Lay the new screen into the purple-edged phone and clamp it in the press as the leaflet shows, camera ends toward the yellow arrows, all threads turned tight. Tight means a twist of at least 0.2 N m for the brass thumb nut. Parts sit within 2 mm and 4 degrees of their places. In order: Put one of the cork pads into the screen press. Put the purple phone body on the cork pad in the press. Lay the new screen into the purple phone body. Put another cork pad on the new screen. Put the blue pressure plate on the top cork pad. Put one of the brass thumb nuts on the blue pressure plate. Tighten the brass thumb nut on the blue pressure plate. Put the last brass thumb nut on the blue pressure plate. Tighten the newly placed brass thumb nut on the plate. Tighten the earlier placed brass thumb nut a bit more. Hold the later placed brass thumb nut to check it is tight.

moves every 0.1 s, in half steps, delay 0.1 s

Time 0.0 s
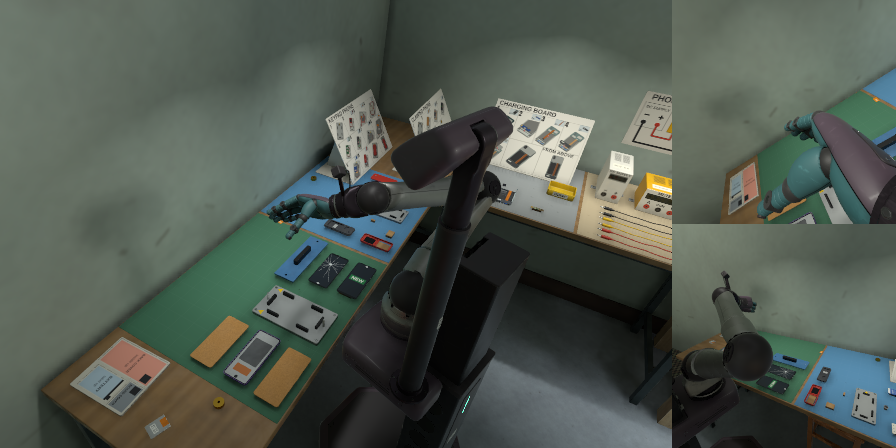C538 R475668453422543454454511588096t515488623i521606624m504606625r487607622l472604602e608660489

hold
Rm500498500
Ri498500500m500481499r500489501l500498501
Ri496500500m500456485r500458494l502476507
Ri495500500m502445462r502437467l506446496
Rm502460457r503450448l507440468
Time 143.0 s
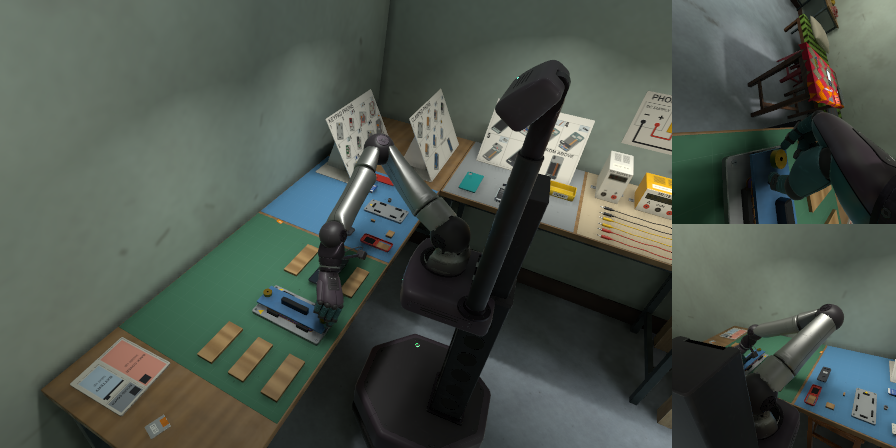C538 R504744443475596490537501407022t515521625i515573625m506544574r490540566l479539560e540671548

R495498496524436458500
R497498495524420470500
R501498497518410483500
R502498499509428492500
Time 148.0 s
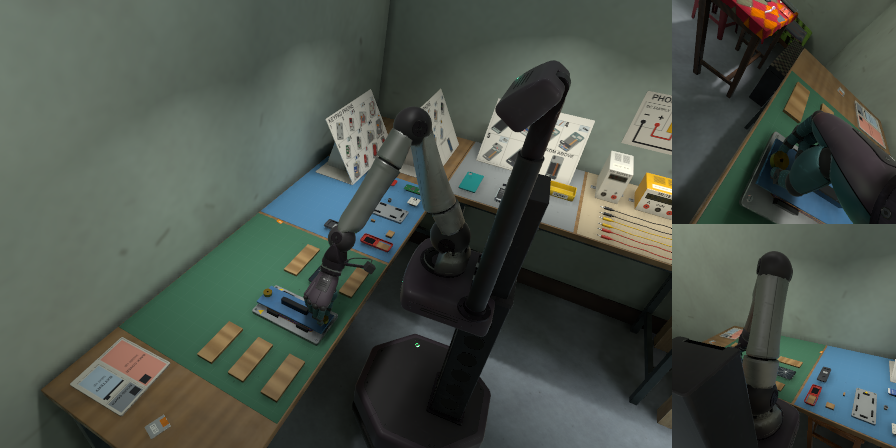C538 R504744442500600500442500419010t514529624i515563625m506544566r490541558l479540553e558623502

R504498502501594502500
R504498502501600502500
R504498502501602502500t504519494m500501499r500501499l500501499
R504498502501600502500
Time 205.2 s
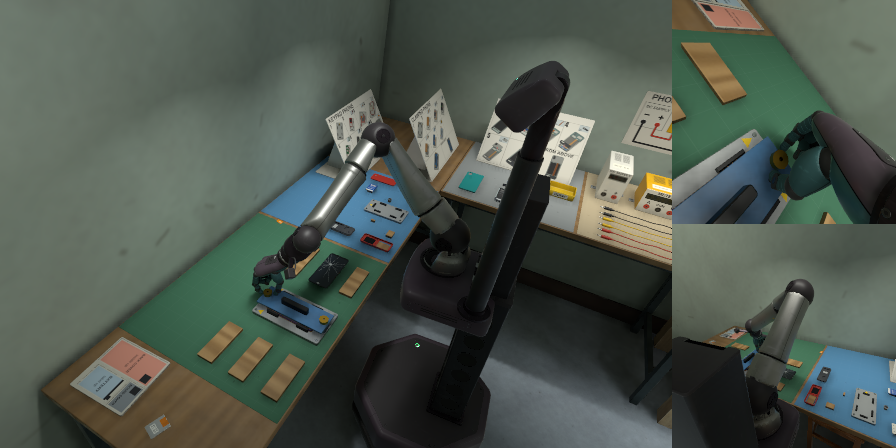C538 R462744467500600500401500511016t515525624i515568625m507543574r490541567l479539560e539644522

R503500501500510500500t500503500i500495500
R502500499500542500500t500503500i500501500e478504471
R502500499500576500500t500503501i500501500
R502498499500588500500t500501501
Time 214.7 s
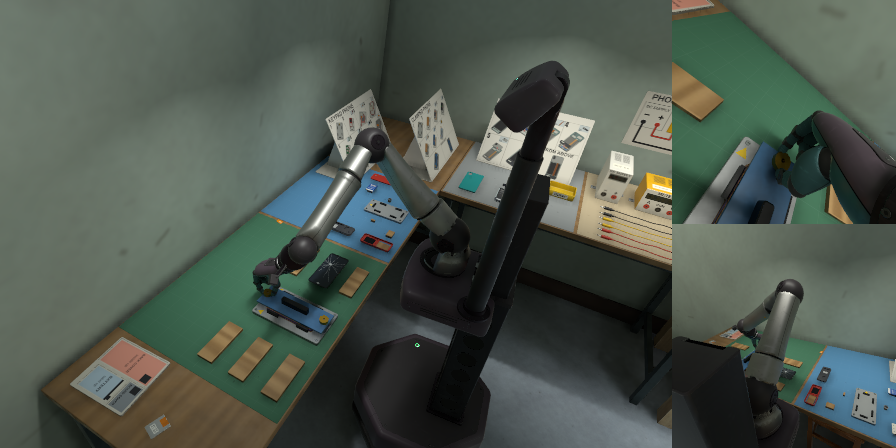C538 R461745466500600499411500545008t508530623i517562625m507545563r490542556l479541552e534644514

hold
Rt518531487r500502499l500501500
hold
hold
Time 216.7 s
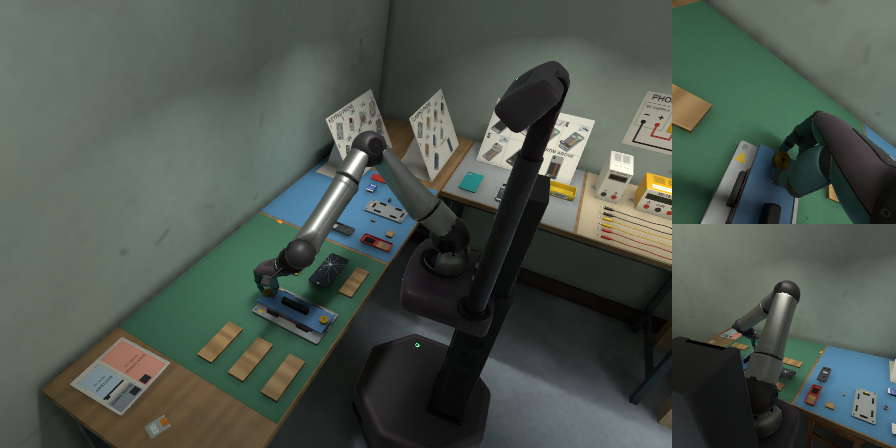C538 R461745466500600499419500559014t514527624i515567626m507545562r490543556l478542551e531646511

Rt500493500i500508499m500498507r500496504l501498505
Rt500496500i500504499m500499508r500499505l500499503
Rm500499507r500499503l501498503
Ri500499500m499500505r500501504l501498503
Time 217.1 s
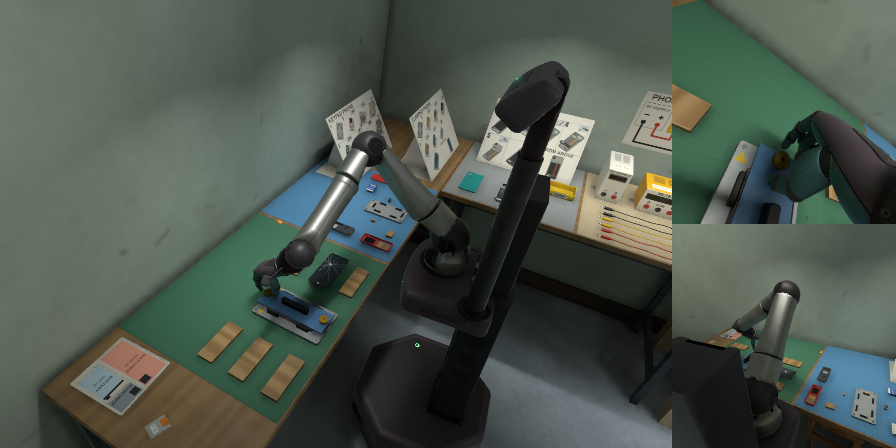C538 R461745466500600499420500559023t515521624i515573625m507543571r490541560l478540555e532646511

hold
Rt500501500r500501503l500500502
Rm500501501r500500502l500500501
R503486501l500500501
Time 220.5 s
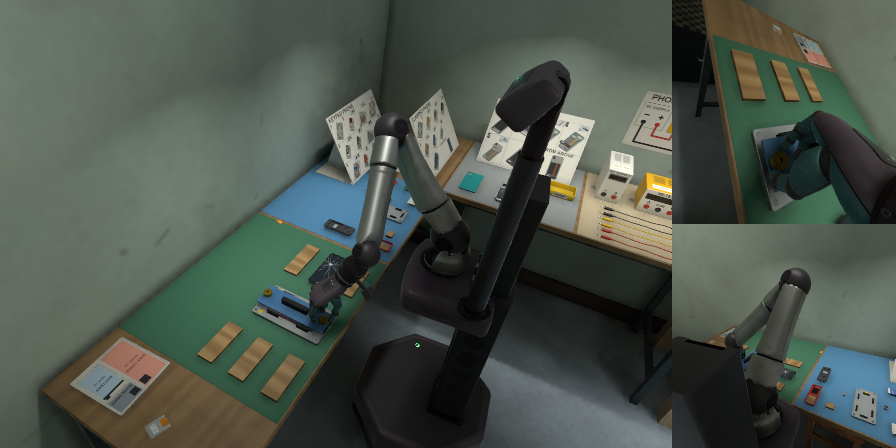C538 R504744442500600500404500471017t515525624i515570625m506543574r490540566l478539560e546635518

Rt500503500
R503500501500506500500t500503500i500496500
R503498501500520500500t500501500i500496500
R502498499500534500500t500498500i500496500
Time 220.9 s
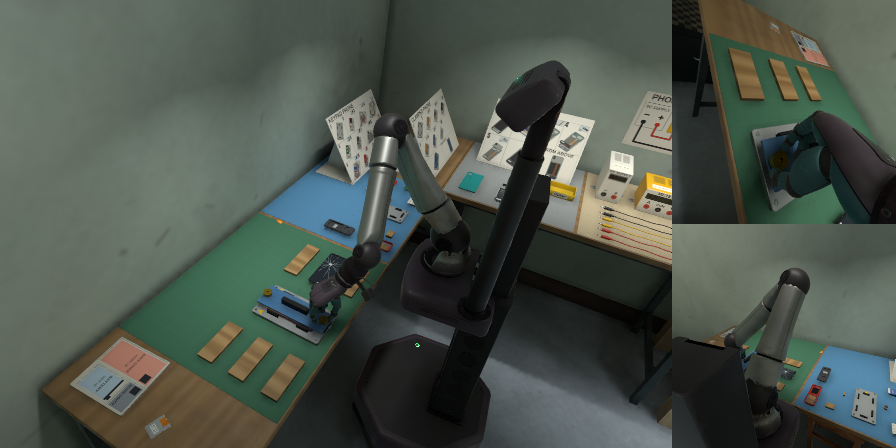C538 R504745442500600500404500473013t515527624i515566625m506543574r490540566l478539560e546635517

R502498499500546500500t500499500i499500500e476504463
R502498499500550500500t501512497i501490497m500500499r500500498l501500499
R503498498500552500500t503525492i504478492m500500497r500500497l501500497
R503498498501552502500t504533488i505471487r500500497
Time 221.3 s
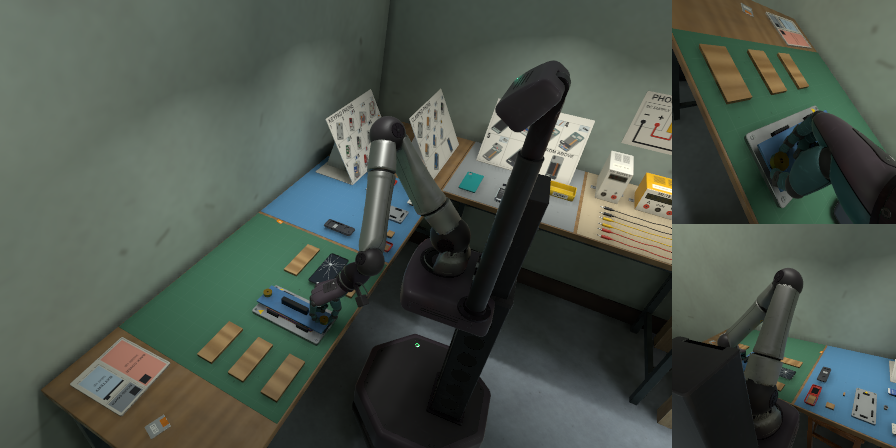C538 R504745442500600500400500502011t514528624i516564625m506544573r490540565l479539558e542635511

R502498499501552502500t505531488m500500497r500500497l501500497
R503498501501548502500t504523492i502478491m500500497r500500497
R501498502500534500500t504514496i499487496m500500497r500500497l500500498
Rt506512497i499488496m500500497r500500497l500500498
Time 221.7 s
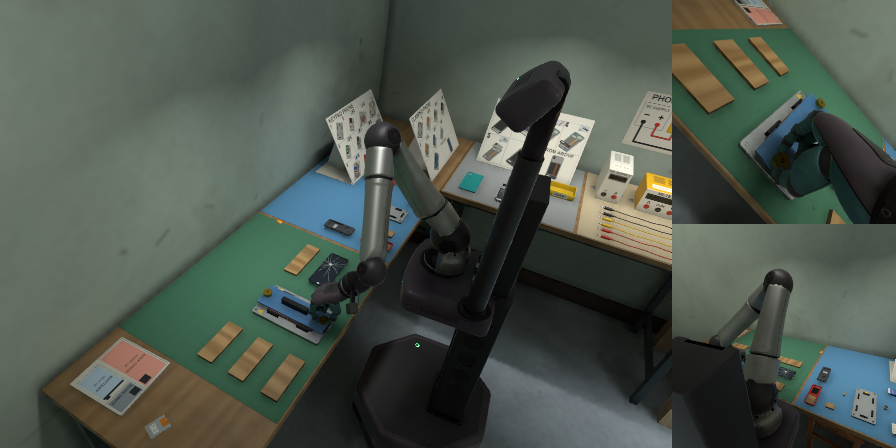C538 R504745441500600500404500528009t512530624i518563625m506544569r490540561l479539555e539636503

Rt507516496i500485495m500500497l500500498
Rt508520494i502481493m500500497r500501497l500501498
Rt508523492i503479492m500500497l500501498
Rt508526490i503476490m500500497
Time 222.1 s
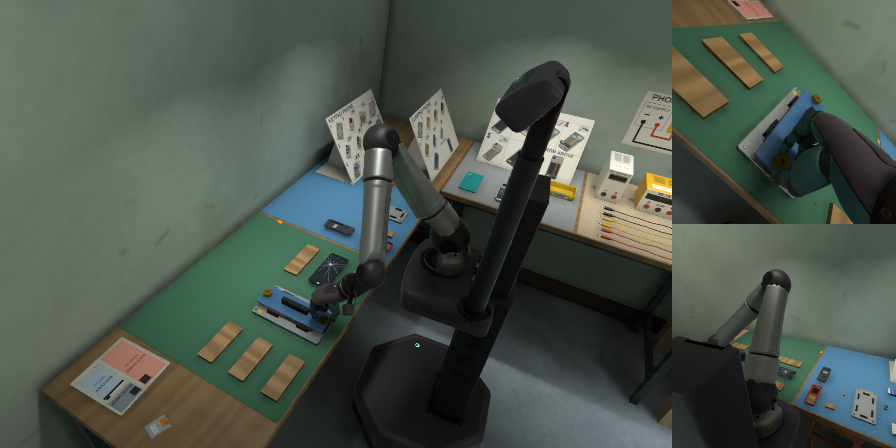C538 R504745441500600500405500531009t512529624i517563625m506544565r490541558l479540553e538636503

Rt508529488i503473488m500501498r499501499l500501499
Rt509530488i503472487r499501499l500501499
Rm500501499
Ri504473488r500501499
hold
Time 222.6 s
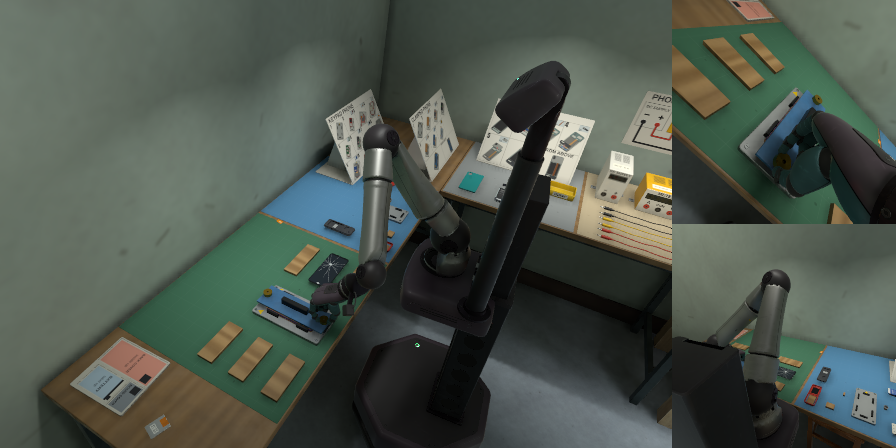C538 R504745441500600500405500530009t513530624i516563625m506545563r490542557l478541551e538636503

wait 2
R505498509500514500500
R506498510500526500500
R506498510502534499500
R505498509502536499500
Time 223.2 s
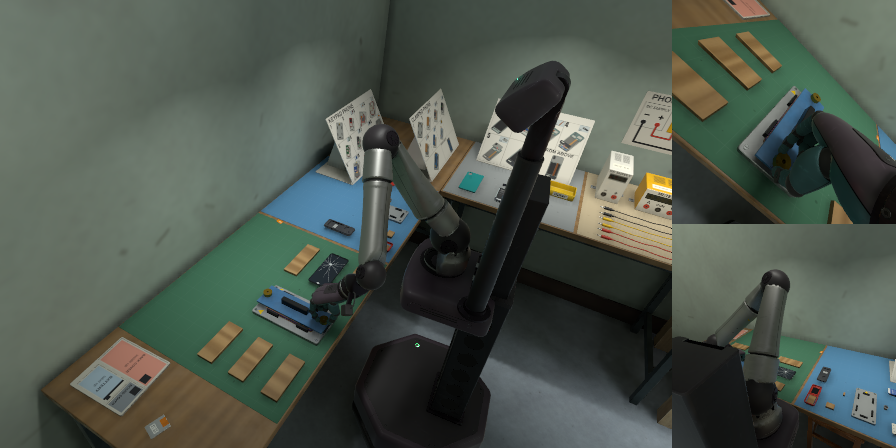C538 R504744441500600499407500538009t514530624i516563625m506545563r490542556l478541551e537636501

R506498506502526499500e484510484
Re488510491
R504500502500506500500
hold
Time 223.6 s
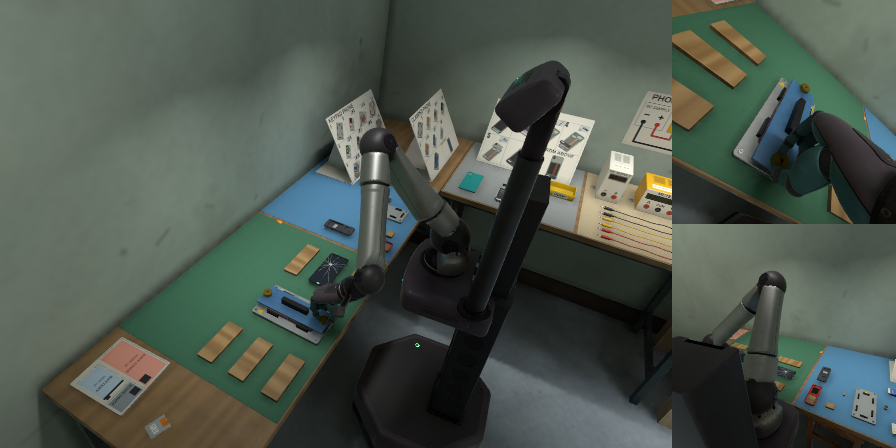C538 R504744442500600500413500550009t514530624i516563625m506545563r490542556l478541551e536637499

R504498502500502500500
hold
hold
Rt509530487
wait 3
R504500502500512500500
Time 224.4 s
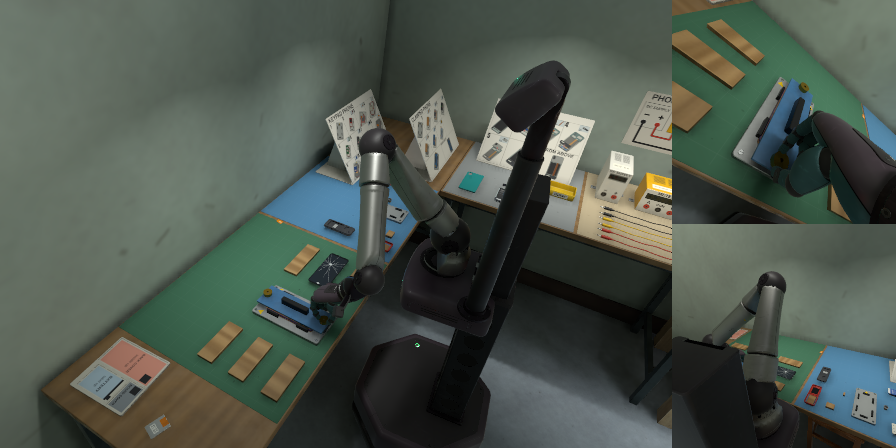C538 R504744442500600500414500551009t515530624i516563625m506545563r490542556l478541551e535637499

R504500502500524500500
R504500502500532500500
R504498502500534500500
R504498502500526500500
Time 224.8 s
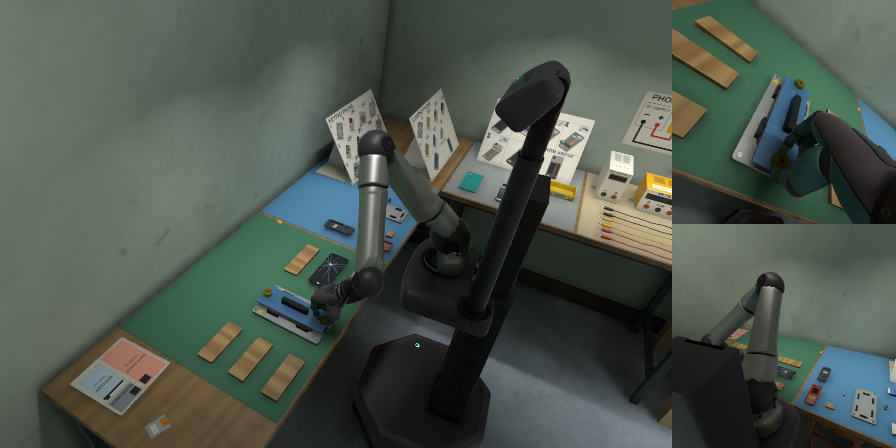C538 R504744442500600500420500561009t513530624i516563625m506545563r490542556l478541551e534638496

hold
hold
hold
Rt512531487i504473488
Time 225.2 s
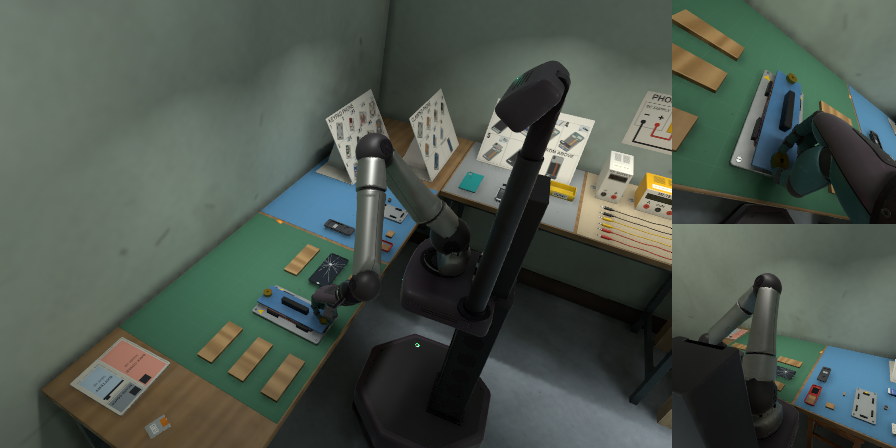C538 R504744442499600500426500567009t512530624i516563625m506545563r490542556l478541551e533639495

hold
hold
hold
hold
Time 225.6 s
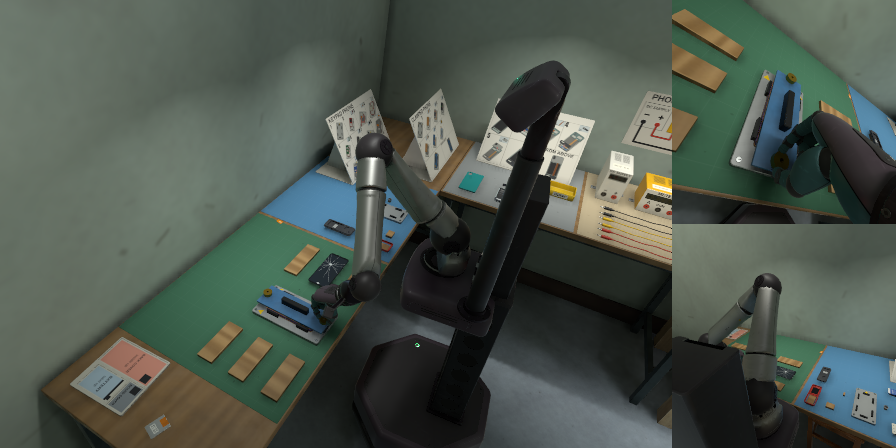C538 R504744442499600500426500567009t512530624i516563625m506545563r490542556l478541551e533639495

Rt513531487
R503498501500500500500
hold
hold
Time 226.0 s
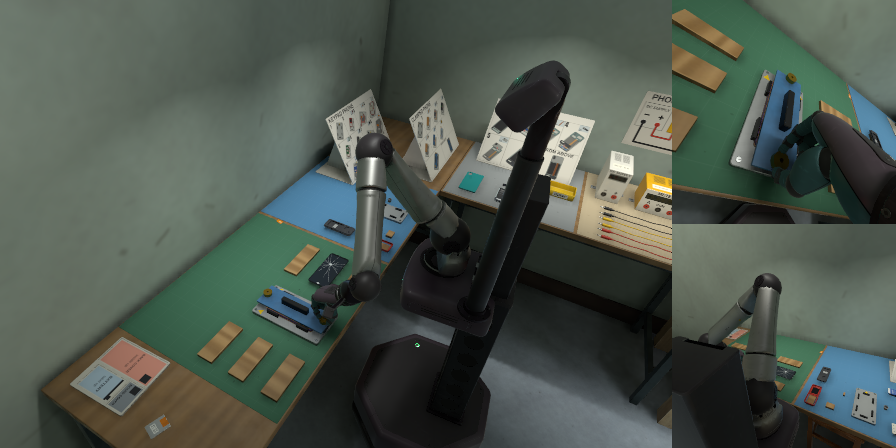C538 R504744442499600500426499567009t513530624i516563625m506545563r490542556l478541551e533639495

hold
Rt511525491i503478492
Rt505510498i501491498
R504498502t500499500i500501500
R503500501500502500500t500497500i499503500
R504500502t500495500i499505500
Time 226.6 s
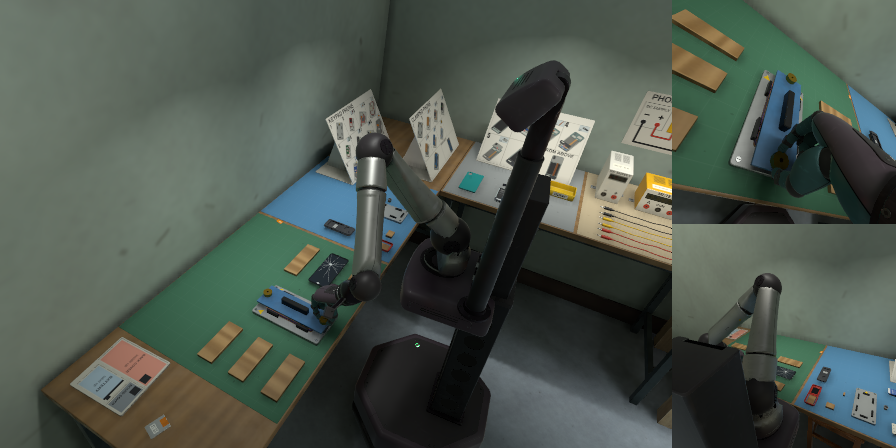C538 R504744442499600500426499567013t512527624i517565625m506545563r490542556l478541551e533639495

Rt502487500i499513500m500499505r500498503l501498502
Rt502489500i499512500m500498507r500498506l500498505
Rt502494500i499506500m500498508r500498506l500498505
Rm500500506r500500503l500500502
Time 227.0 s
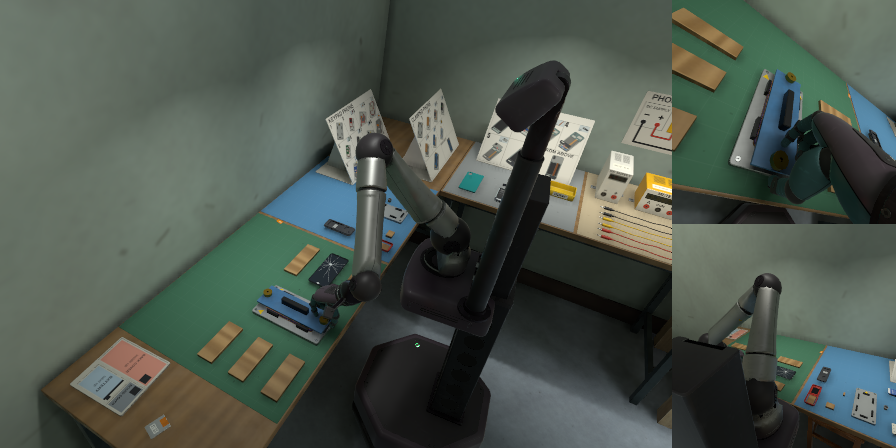C538 R504745442500600500426500567029t514516624i516578625m506543570r490540561l478539555e533639495

Rm500501504r500500502l501500502
Rr500500502
Rr500500502l501499502
Rm500500501r500500502l500500502
Rr500500502
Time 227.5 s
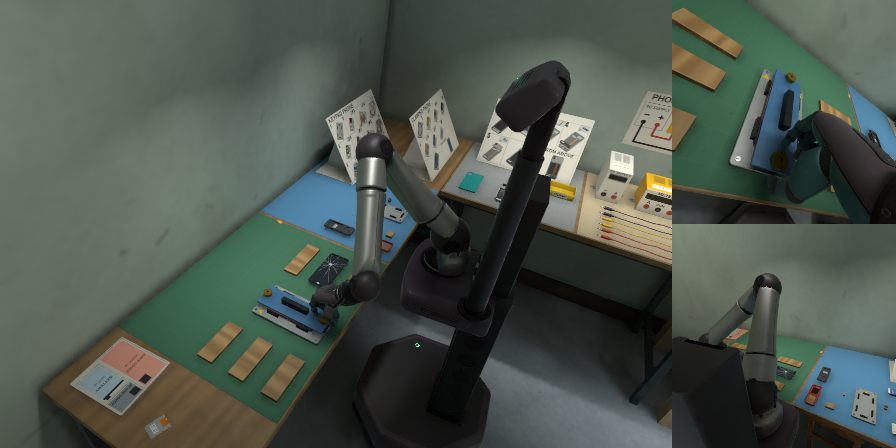C538 R504745442500600500426500567029t515517624i515577625m506544574r490540565l479539559e533639495

R503494501
R503470505498500501500l500500501
R506440510498500504500
R512412525494500510500
R518396538493502516500
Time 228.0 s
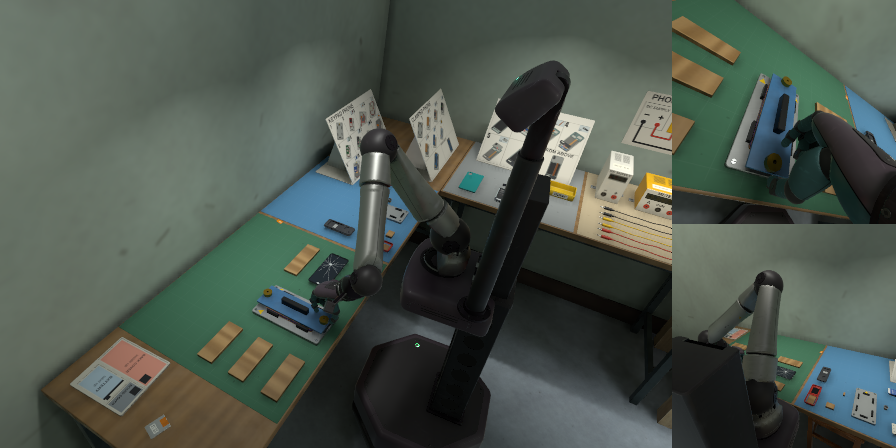C538 R504737444498600499426499567029t515517624i515577625m506544574r490540566l478539560e540634498

R521396548491500517500
R522404550492500518500e637434548
R521412548492500518500e638446542
R521418548492500518500e615470556
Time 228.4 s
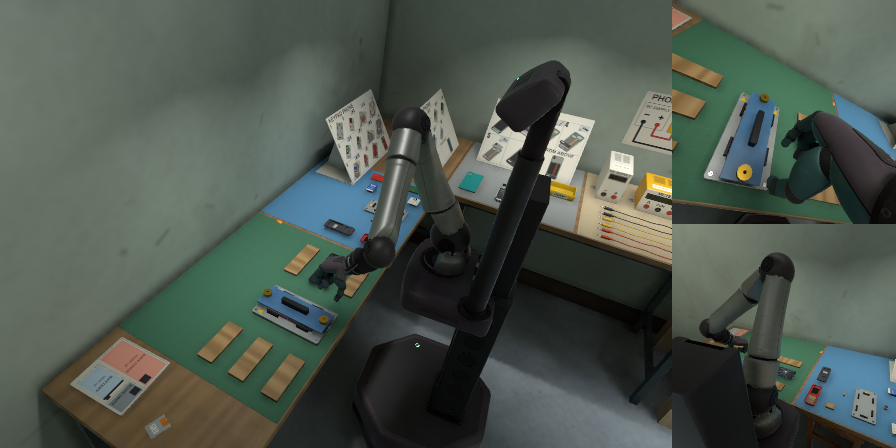C538 R507720451487599494427495568029t515517624i515577625m506544574r490540566l478539560e562622506

R523420547491500517500e577502589
R520424546493500516500e544524608
R514444536494500513500
R508468521
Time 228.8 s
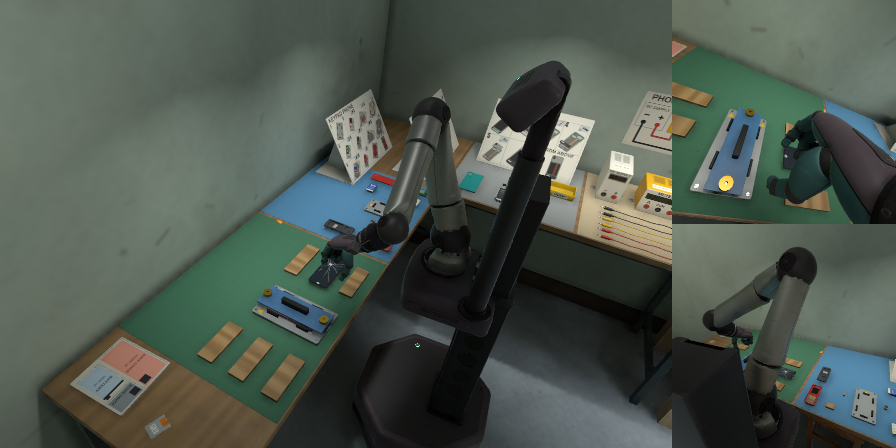C538 R510708458479597489427491568029t515517624i515577625m506544574r490540566l478539560e572623521

hold
hold
hold
hold
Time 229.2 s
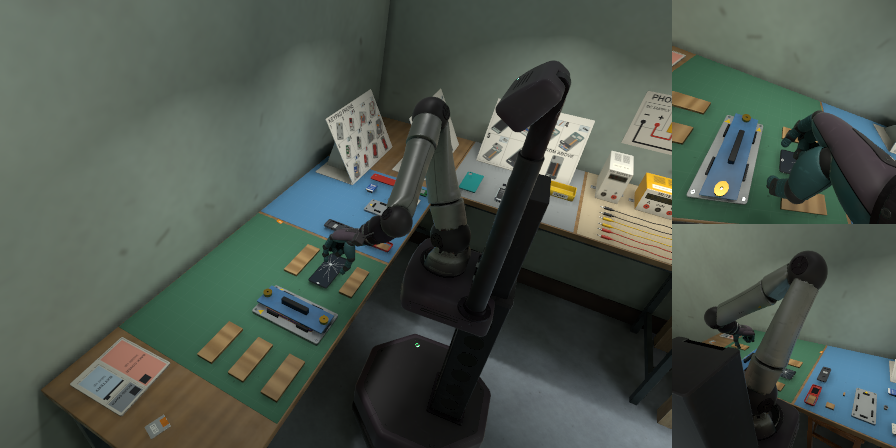C538 R510707459477597489427491568029t515517624i515577625m506544574r490540566l478539560e573624523

hold
hold
hold
hold
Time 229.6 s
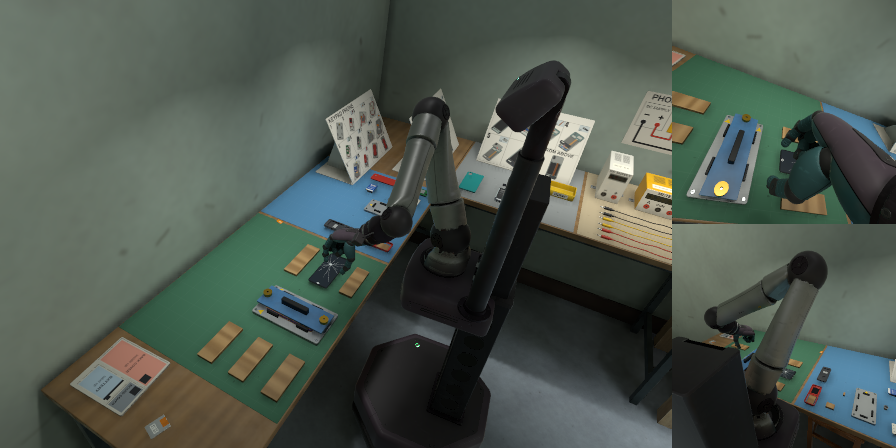C538 R510707459477597489427491568029t515517624i515577625m506544574r490540566l478539560e573624523

hold
hold
hold
hold
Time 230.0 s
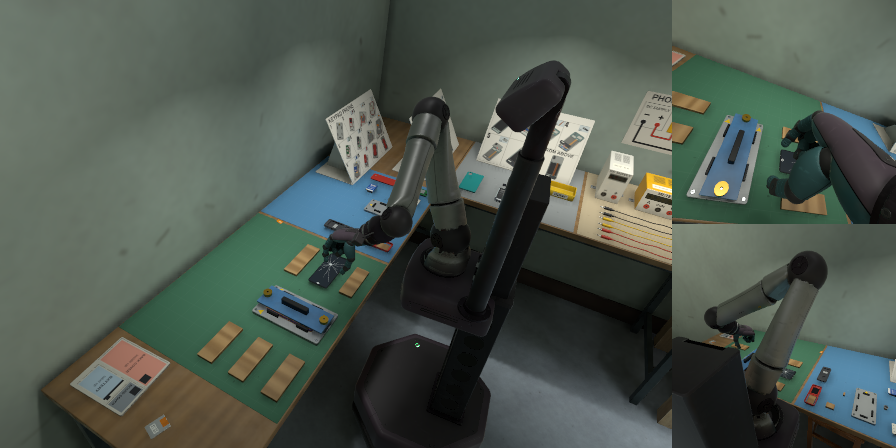C538 R510707459477597489427491568029t515517624i515577625m506544574r490540566l478539560e573624523

done
